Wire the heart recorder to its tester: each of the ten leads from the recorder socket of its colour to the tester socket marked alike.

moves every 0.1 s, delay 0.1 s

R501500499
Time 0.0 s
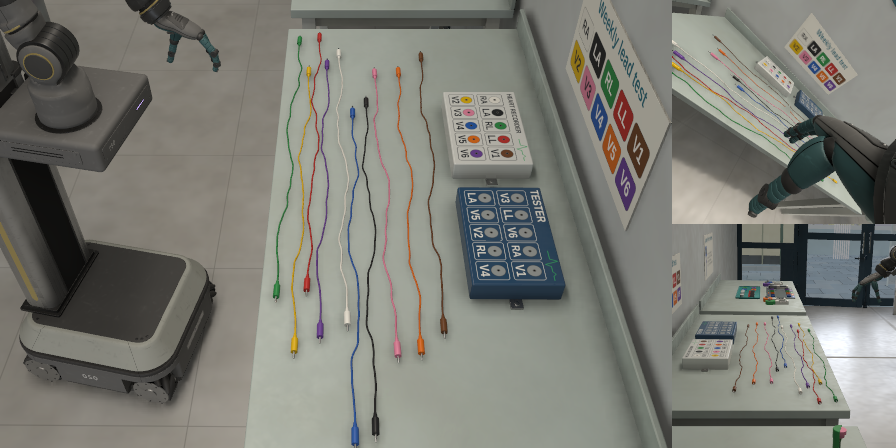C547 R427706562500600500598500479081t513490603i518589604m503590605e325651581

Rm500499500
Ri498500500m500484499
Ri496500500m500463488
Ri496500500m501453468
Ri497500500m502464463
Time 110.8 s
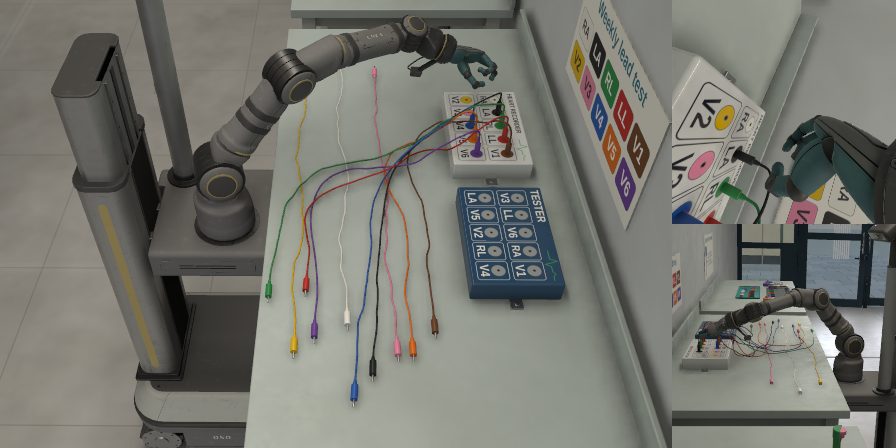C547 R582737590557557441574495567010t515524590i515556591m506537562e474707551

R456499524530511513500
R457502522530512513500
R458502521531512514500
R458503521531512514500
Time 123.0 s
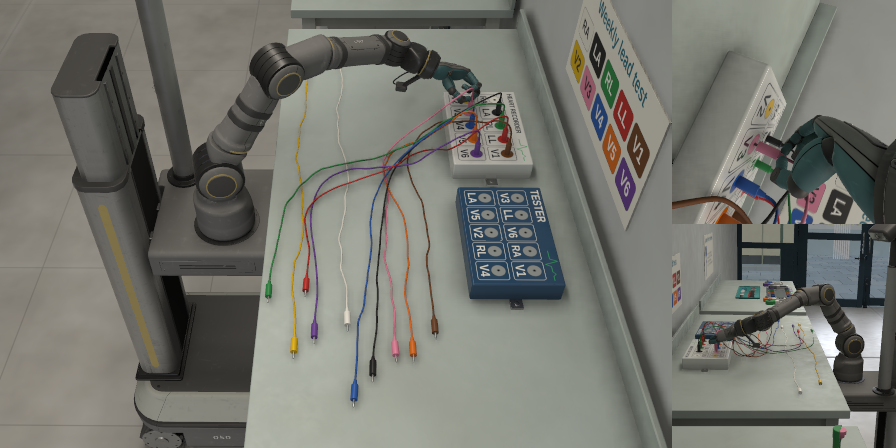C547 R576746581555548432579497561000t514533589i515548590m505537560e471704549

R501511498t503513493m500500497
R502512498t503512494m500500497
R502512498t503511494i502489494
R502510498t503510495i502490495m500500497
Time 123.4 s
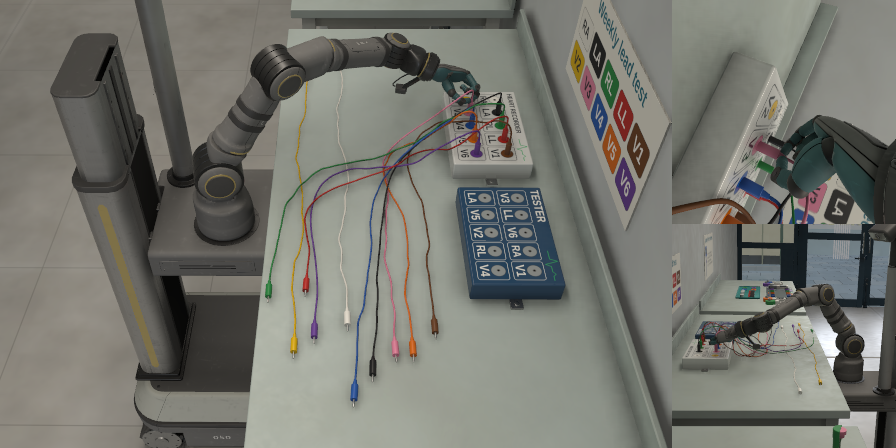C547 R576747581555548432579497561000t514533589i516548590m505537556e471704548

Ri502491495
Rt501509496i500491496m500500498
Rm500501498
hold
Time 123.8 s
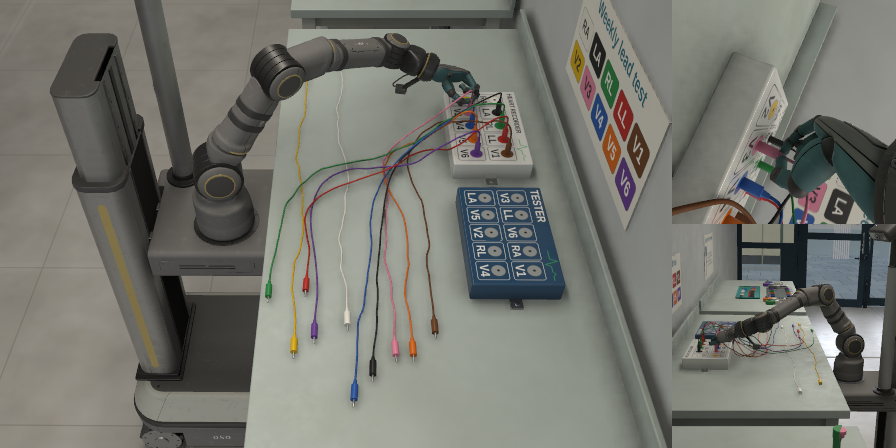C547 R576747581555548432579497561000t514533589i515548590m505537553e471704548

Ri501492496
Rt502508496
R502506498t502507497i501494497
R501501499t501500499i500499499m500499504
R500499499t501493501i499505501m500500505
Rt501491501i499508501m500498507
R496494503t501490502i499508502m500500502
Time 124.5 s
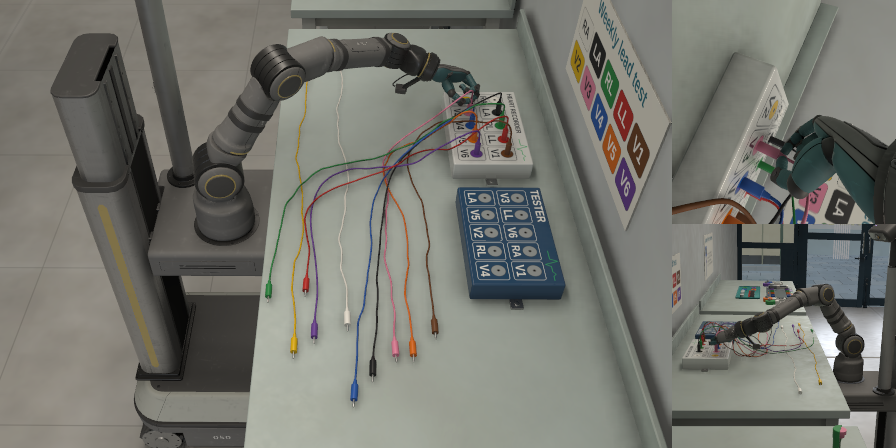C547 R576747581554549432579498561003t514528590i515552591m505537558e471704548

R491486510t500494501m500499503
R483476519t500498500i500501500m500501503
R476468524
R466462523t500501500
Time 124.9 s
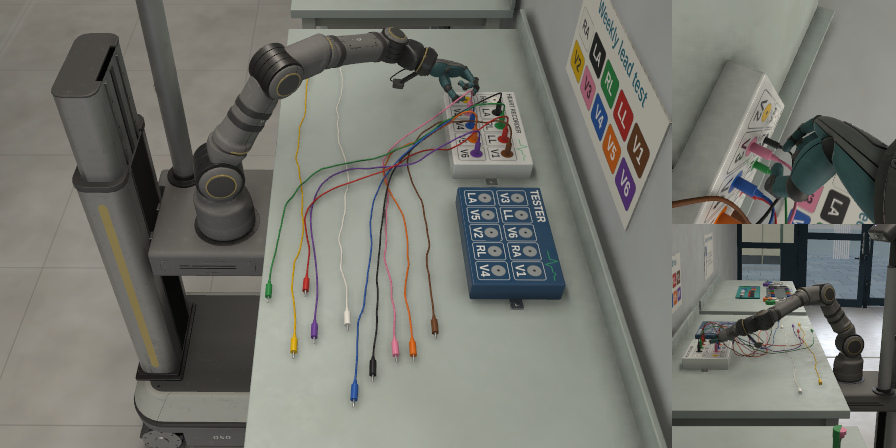C547 R572741585554549432579498561011t515523590i515556591m505537562e469703549

R456457519m500500501
R452460512
R456467506
R468478502
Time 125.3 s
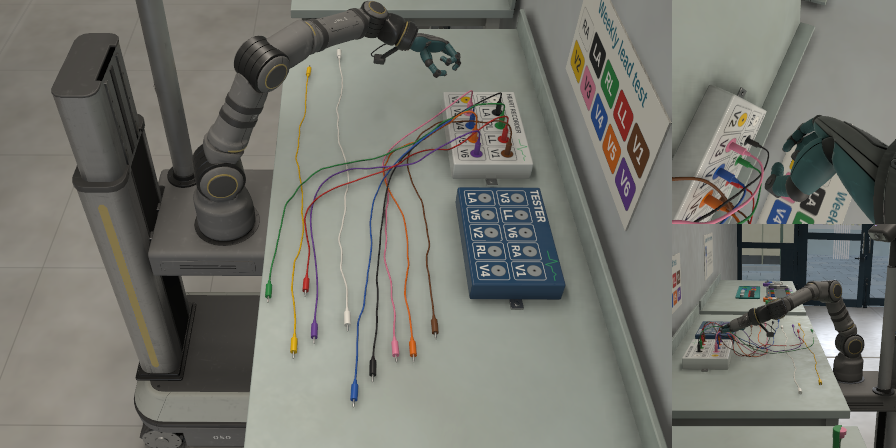C547 R560730590555549432579498561010t515523591i515556591m505537562e459698548

R483488499
hold
hold
hold
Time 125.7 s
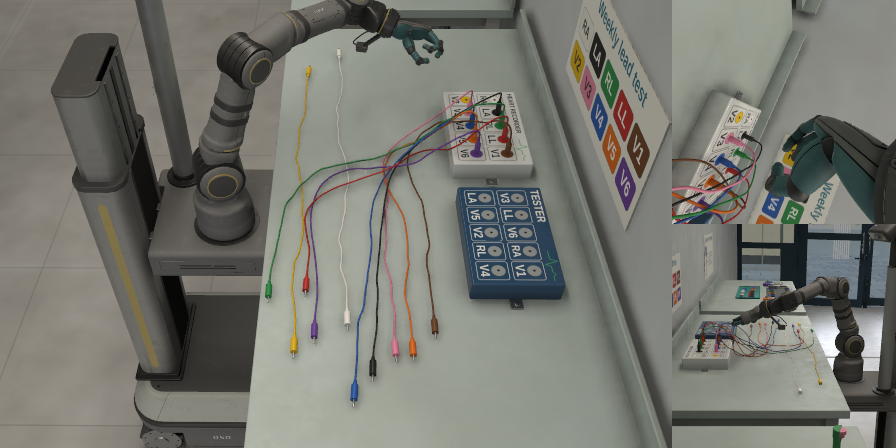C547 R554725590554549432579498561010t515523591i515556591m505537563e455697547

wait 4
R501500499
hold
hold
B500504500
B499514501
B498524501
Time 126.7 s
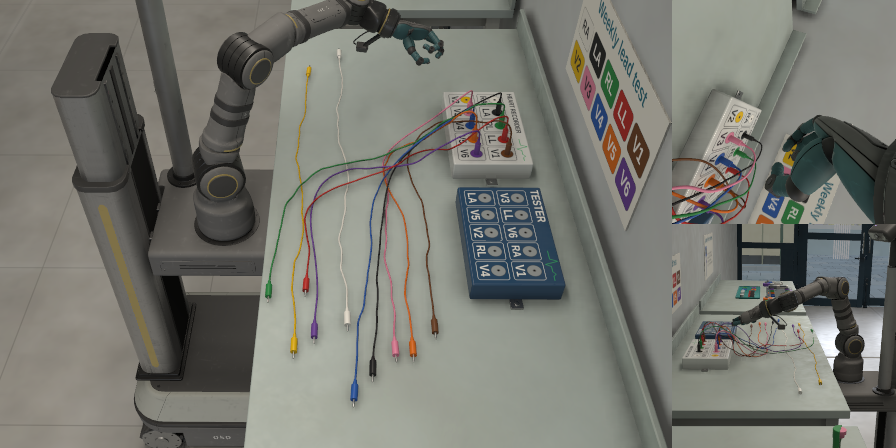C547 R554725591554549432579498561010t515523591i515556591m505537563e456697549

R500500502 B498526501
hold
hold
hold
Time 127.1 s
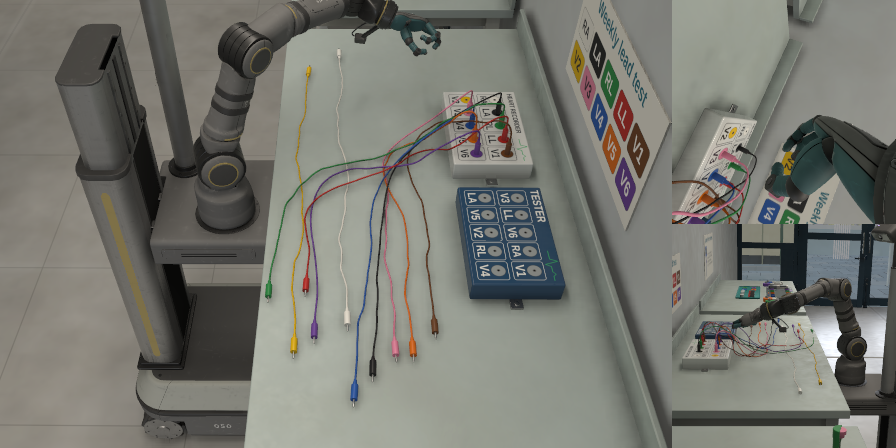C547 R553726600554549432579498561010t515523591i515556591m505537563e455697556

hold
hold
hold
hold
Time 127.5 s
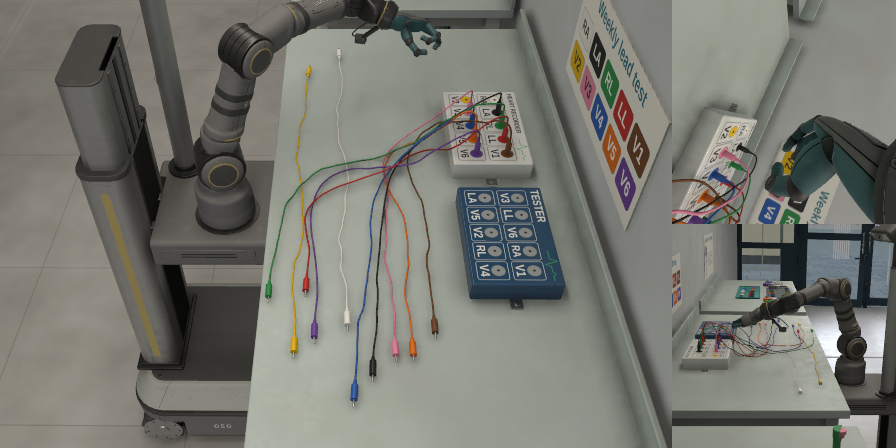C547 R553726599554549432579498561010t515523591i515556591m505537563e455697556

R494501505506502502500
R486503511512504504500
R477506520520506507500
R471507525525508509500
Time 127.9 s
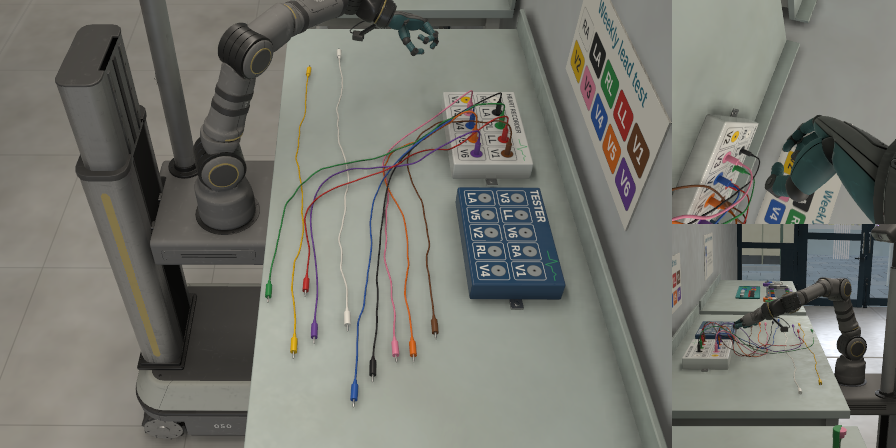C547 R549727602550557435581495558010t515523591i515556591m505537563e455697556

R467509529529509511500
R465509530530510511500
R465510529531510511500
R465510529531510511500
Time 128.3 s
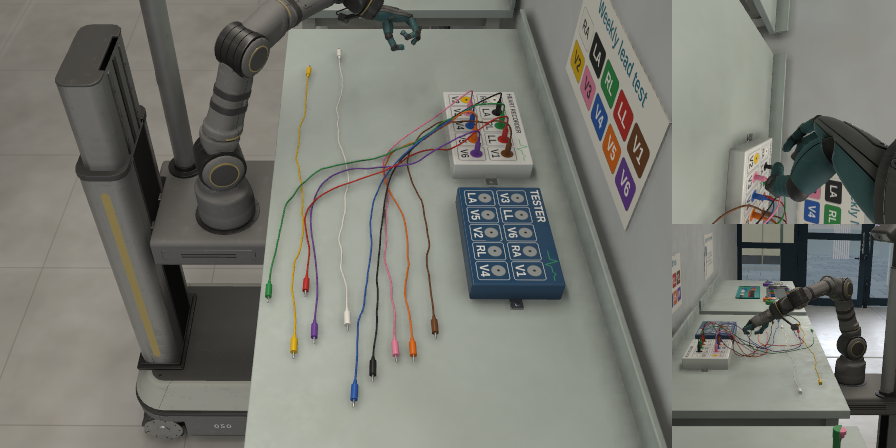C547 R538730612536580453588487547010t515523591i515556591m505537563e453696556

R465511529531509512500
R465511529531509512500
R465511528531510512500
R466511528531510511500
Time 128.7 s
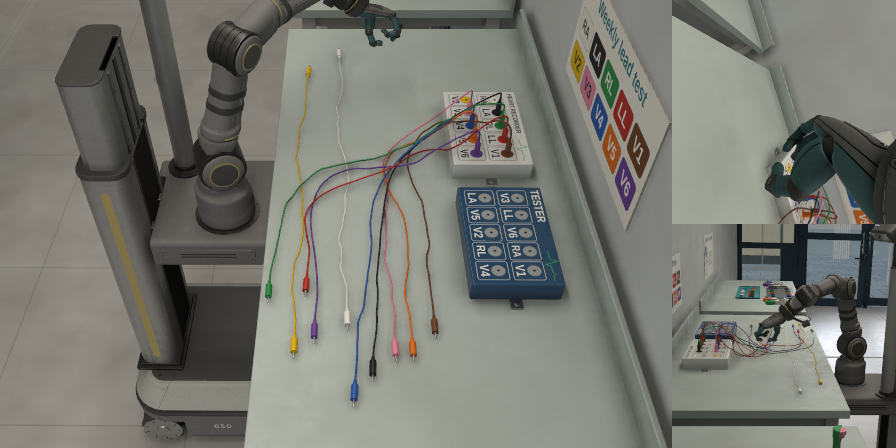C547 R526735623522596481593486532010t515523591i515556591m505537563e449695555

R466512528531510511500
R465512528531510511500
R465512528531510511500
R465513528531509512500
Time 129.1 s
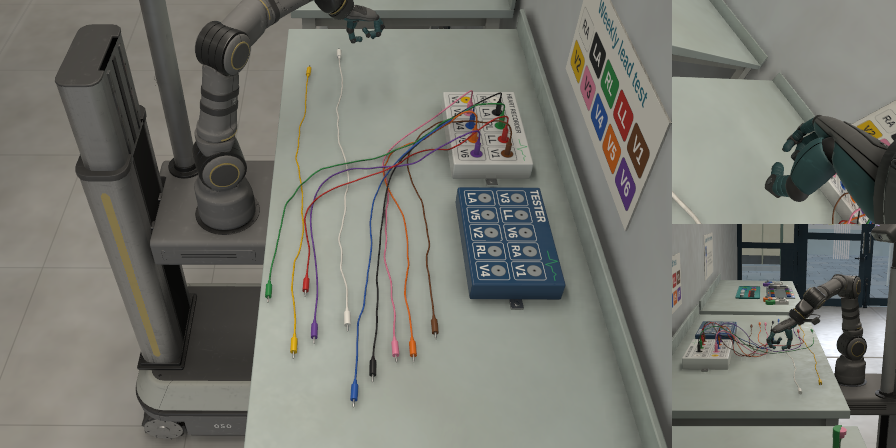C547 R514739633509599513598489517010t515523591i515556591m505537563e443694553

R465518529530509511500
R467523530529509511500
R473533529523507509500
R481540525517505506500
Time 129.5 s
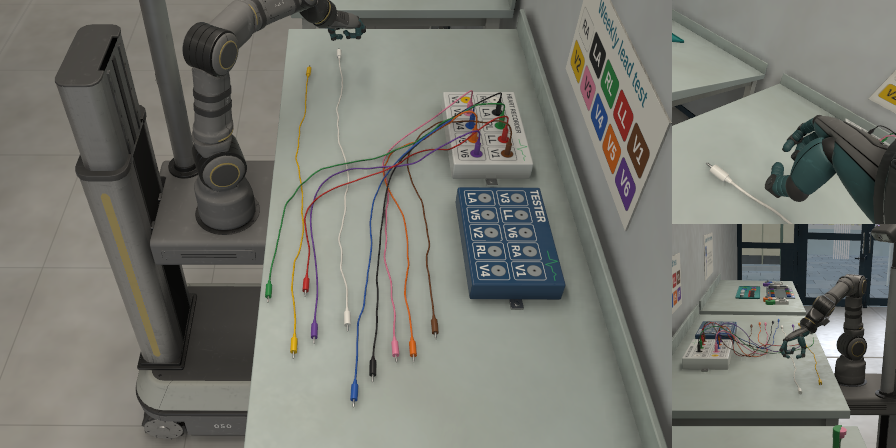C547 R503745644501590543600497505010t515523591i515556591m505537563e439693552

R490540519
R495533514
R499522508
R500514504501500501500
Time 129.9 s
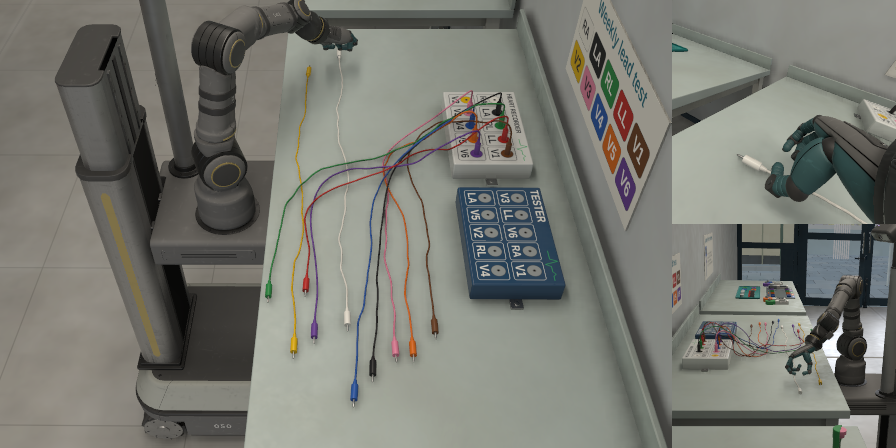C547 R500757650499587550600499503010t515523591i515556591m505537563e444694555

hold
R501503500
R501500500500500500500
hold
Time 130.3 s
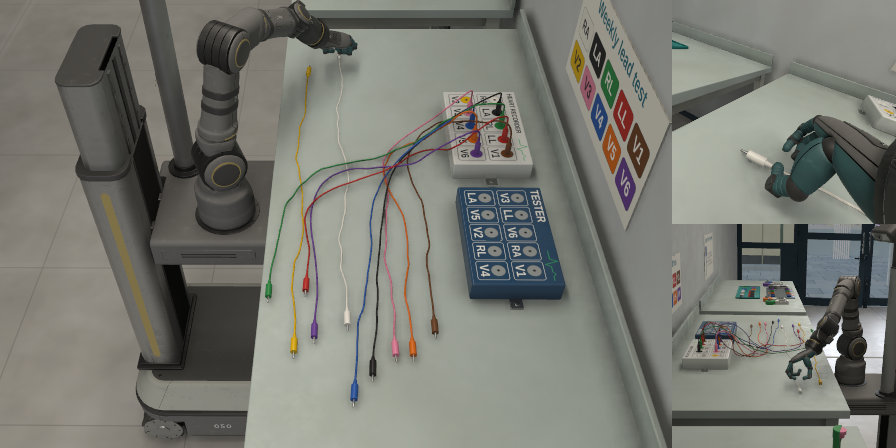C547 R500759650499586550600500502010t515523591i515556591m505537563e445694555

hold
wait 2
R501505506i500499500
R502510513t500504499i500496499m500500499
R502515518t500501500i500499500m500500499
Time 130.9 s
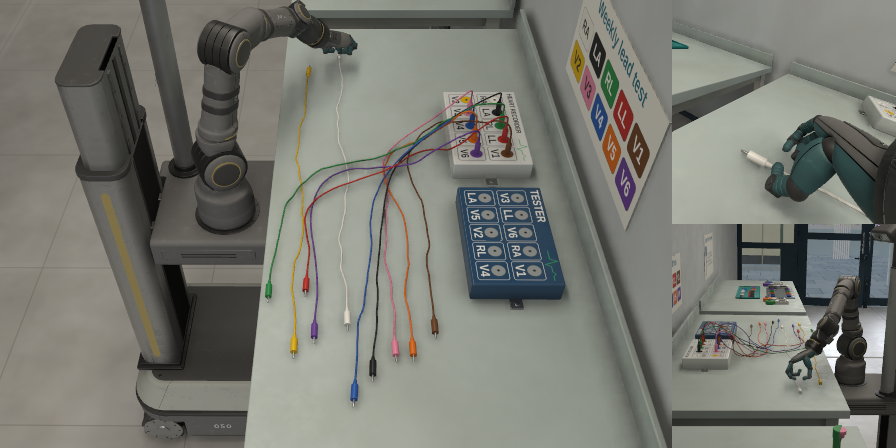C547 R500759651499587550600500502010t515524590i515555591m505537563e447695557

R502516518t500504499i500496499m500500498
R501515513t500499500i500499500m500500501
R500515508t500503499i500497499m500500499
R500511503t500502501i500497501m500500501
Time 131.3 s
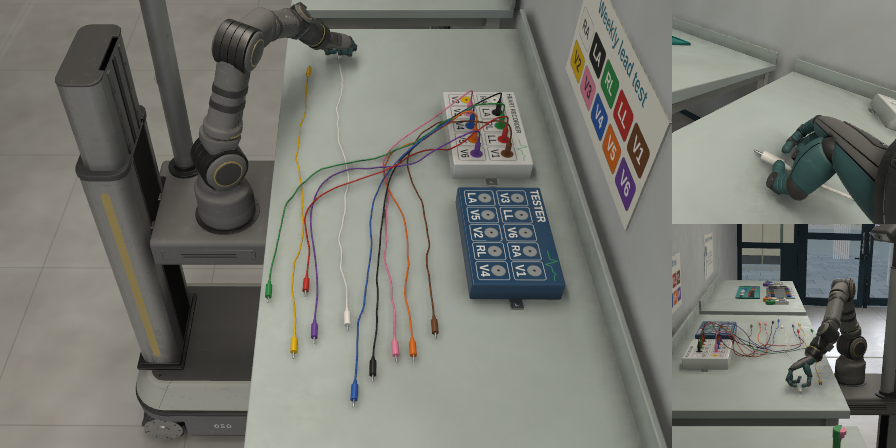C547 R501764657499587550600500502006t515526590i515552591m505536562e452697561

Rt500503501i500496501
R501502499i500496501
Rt500500499i500499499
R501501499499500500500t500504497i501496497m500500498
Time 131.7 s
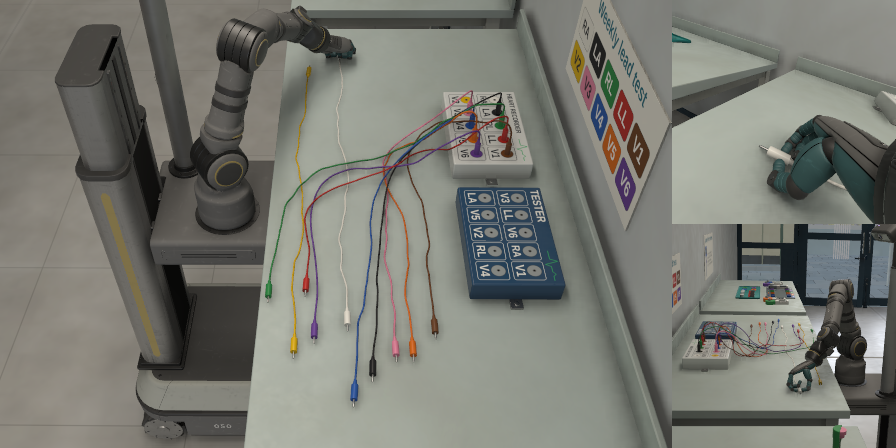C547 R501766657499586550600500502002t515528591i515549592m505536562e453697561

Rt501508496i502493496m500500497
hold
Rt501508497i501492497m500500497
Rt500505498i500495498
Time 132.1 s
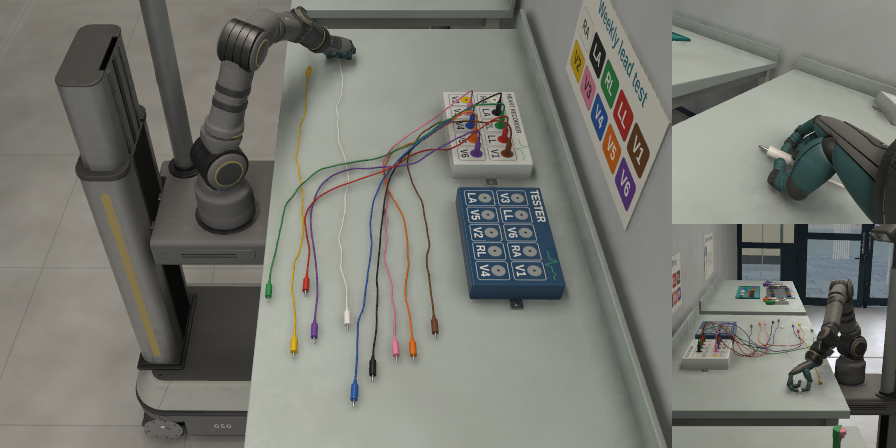C547 R501767657499587549600500502001t515529589i516549591m505536559e453697562

Rt500504499i500496498m500500497
R500494499t500506498i501495497
R500484499t500507497i501494497m500500497
R503472497499499499500t501506497
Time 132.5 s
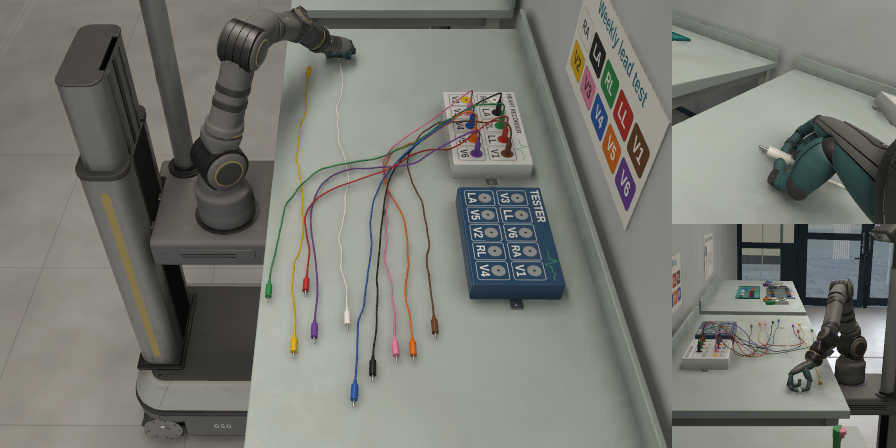C547 R501765657499587549600500502001t515529590i516549591m505536555e453697561

R508464494497498498500t500503499i500497499m500500498
R520463486491496496500t501503499m500501499
R534467477484494494500
R547473469477492491500
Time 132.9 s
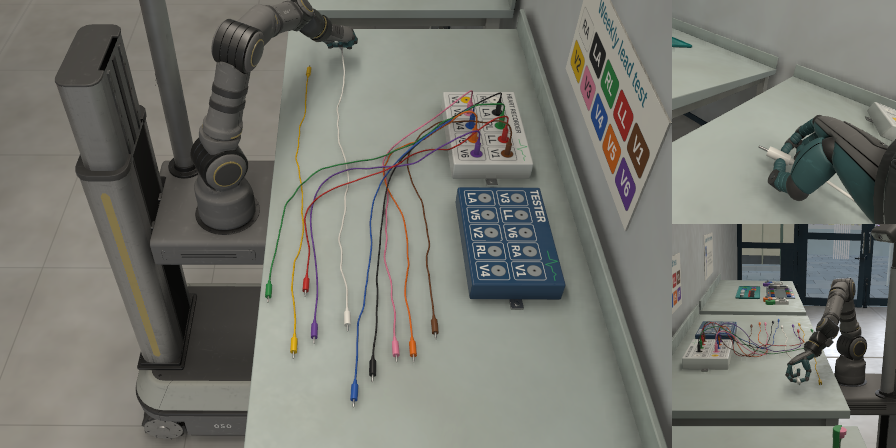C547 R505754654501591543600496506002t515528590i515549591m505537554e451696559

R554479464474490489500
R557483461472489488500t500504498i501496497
R558485460471489488500t500505498i501495497m500500499
R558485459471489488500t500506497i501494497e524509500
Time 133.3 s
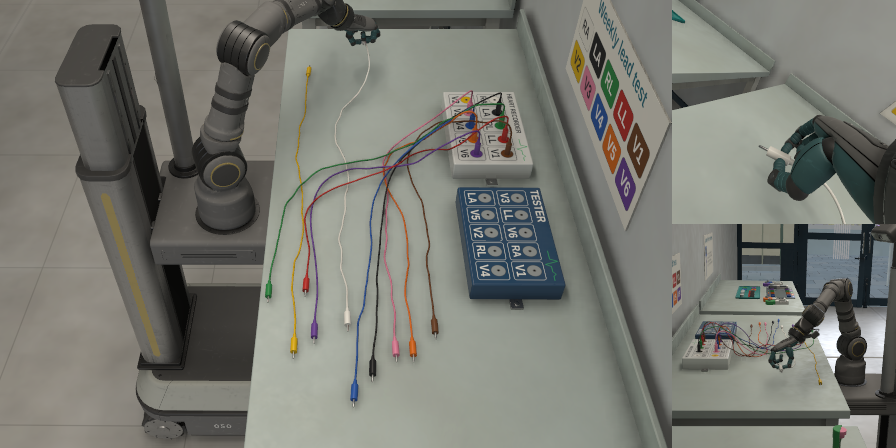C547 R521749643508598519598489518002t515528590i515549591m505537553e456698558

R559486459471489488500t501507497i501493497e524510501
R558486459471489488500t501508496i501493496e524510501
R558486460471489488500i501492496
R557486460471489488500t501509496
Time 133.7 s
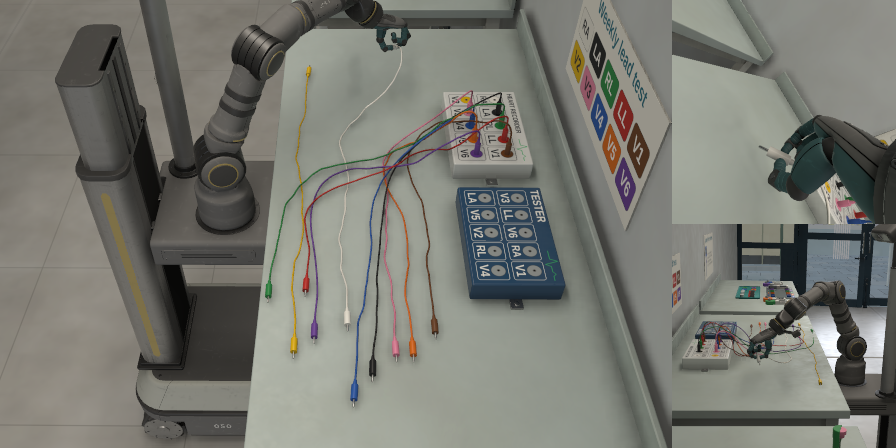C547 R542744628522596485592484536001t515529590i515548591m505537553e464701559

R558487460471489487500
R558487459471489487500
R558487459471489487500
R557489459471489488500
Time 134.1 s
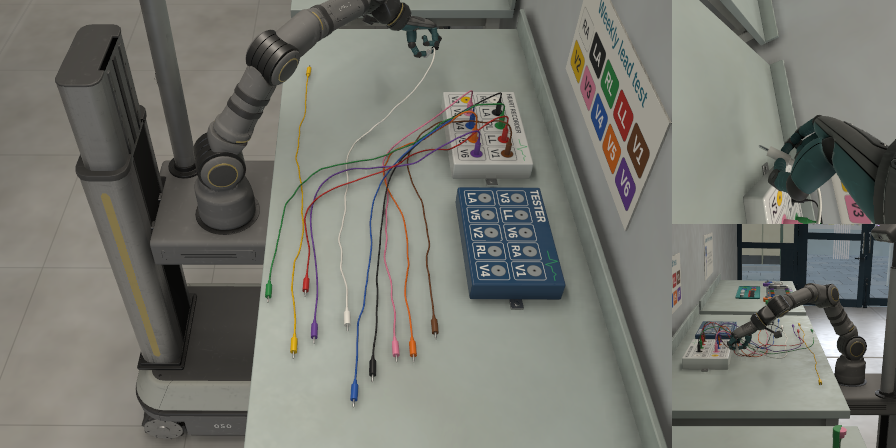C547 R559740616536585462585486550001t515529590i515548591m505537553e470704559

R556491460472490488500
R552496463474491489500
R546501468478492491500
R539508473482493492500
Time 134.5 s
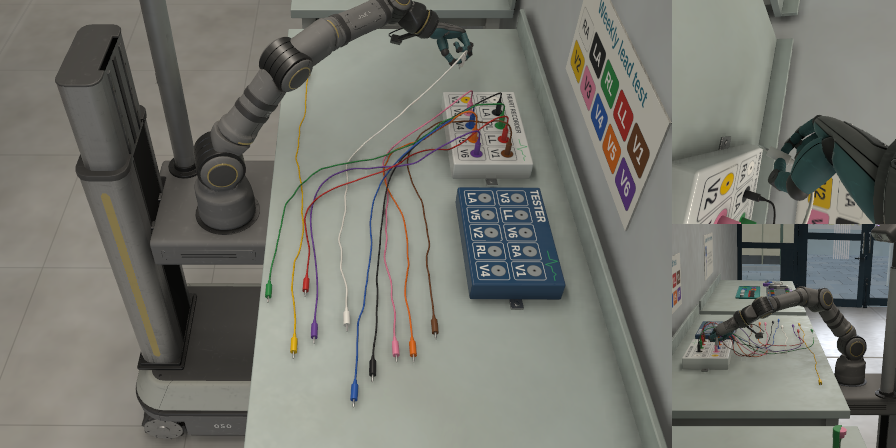C547 R579737602552563443577493563001t515529590i515548591m505537553e476709560

R535514477486494494500
R530517480489495495500
R525516484491496496500t501506498i501494497
R518512488493497497500t501503499i501496498
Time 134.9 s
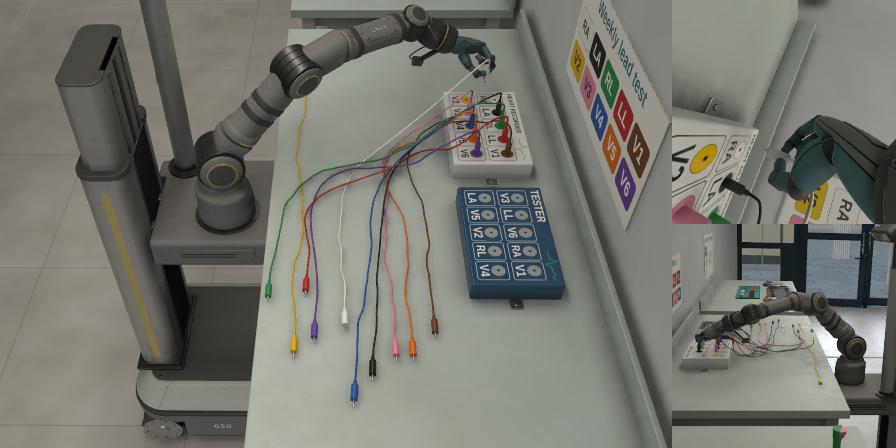C547 R590741595560551438573498568001t515529590i515548591m505537553e481713560

R512509492
R507505495498499498500
Rm500500501
hold
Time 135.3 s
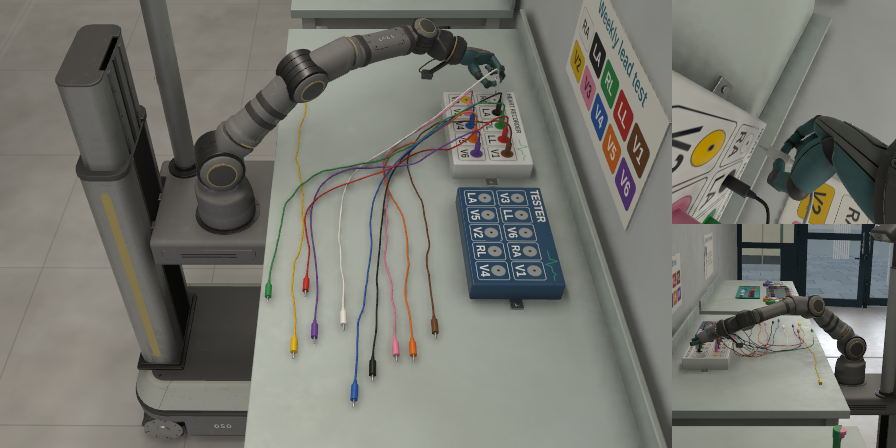C547 R593744593562547437572500570002t515528590i516548591m505537553e482714560

R500499499500500500500
hold
hold
R500500499
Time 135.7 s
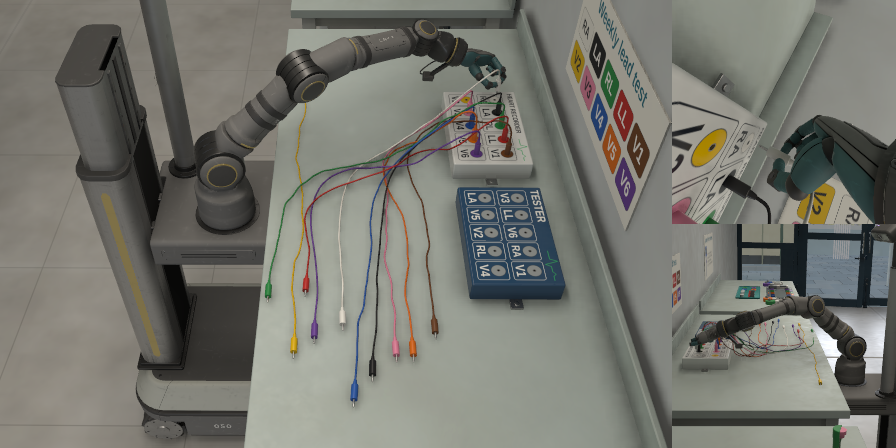C547 R594744593562547437572499570002t515528590i516548591m505537553e482714560

hold
hold
hold
hold
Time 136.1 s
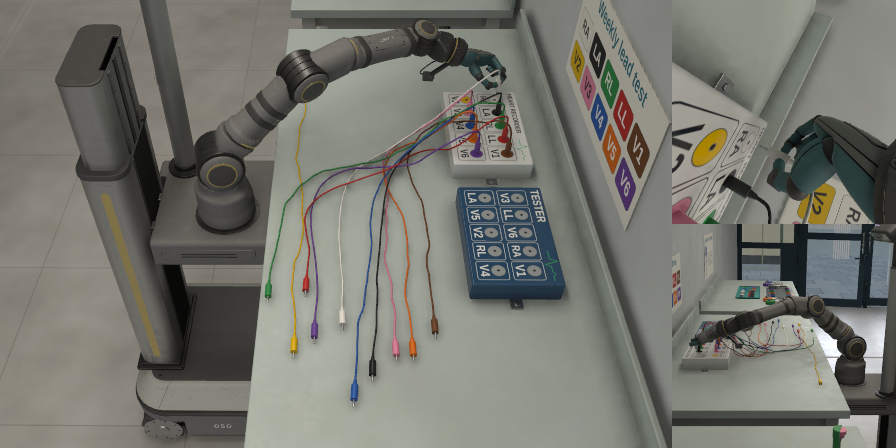C547 R594744593562547437572500570002t515528590i516548591m505537553e482714560

R499499499
hold
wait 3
R500502498500500502500
R500505497500500503500
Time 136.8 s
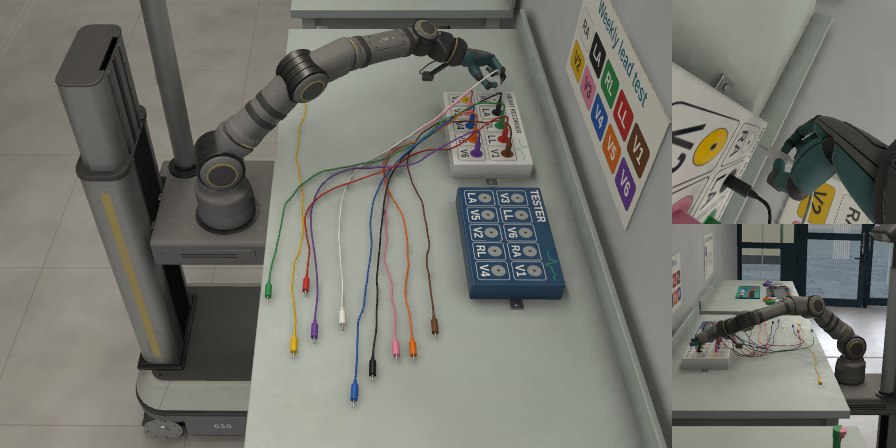C547 R593744593562547437572500570002t515528590i516548591m505537553e482714560

R500507497
R500507498500500502500
R500507499
R500507499
